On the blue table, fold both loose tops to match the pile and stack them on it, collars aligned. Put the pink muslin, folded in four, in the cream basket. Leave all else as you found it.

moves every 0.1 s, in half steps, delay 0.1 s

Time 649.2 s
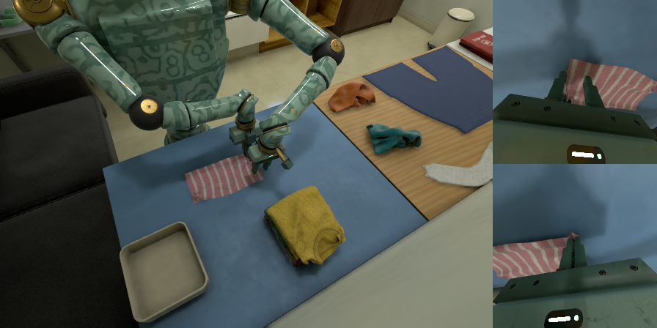C556 R502684386507598480590503544002e435613365 L515680365488599500411489455034e560603420

R501488503 L503514502
L502508501
R500496500
hold
hold
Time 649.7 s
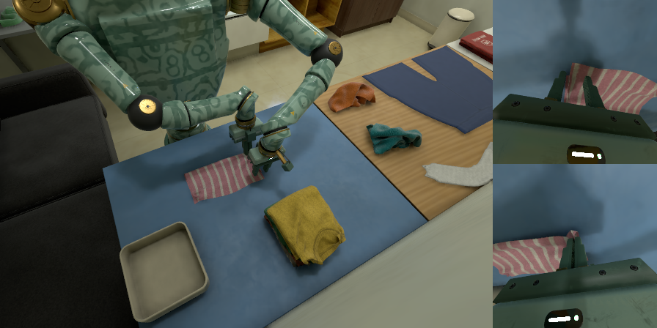C556 R502682386507598480590503544002e435612365 L515683365488599500412489454034e560604421

hold
R498500503
R497500505
R495500509502500501500
R496500511
R494500515
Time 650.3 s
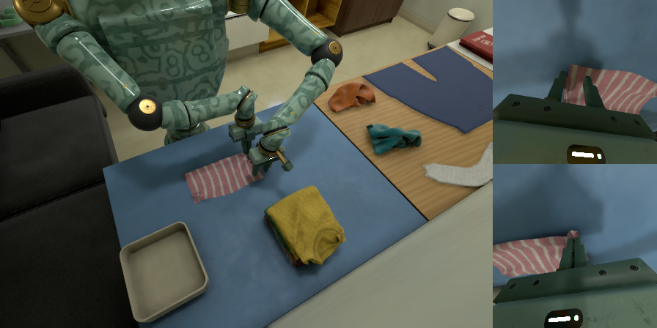C556 R501683388506598481590503544002e435613365 L515682365488599500412489454034e560604421

R493500517502500501500
R493500517
R494500515
R496498511
hold
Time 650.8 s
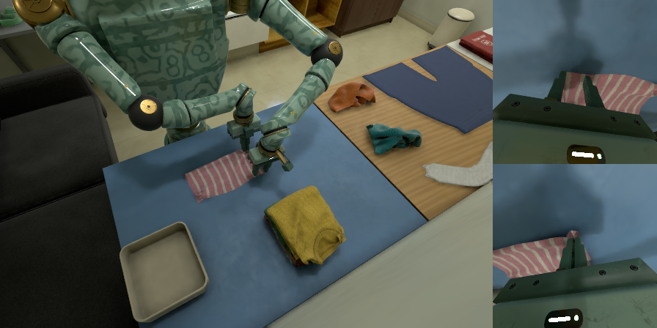C556 R500683392506598481590503544002e435613366 L515682365488599500412489454034e560604421

R498500503
R499500502
hold
hold
L503498504501500498500
L505496507504500497494
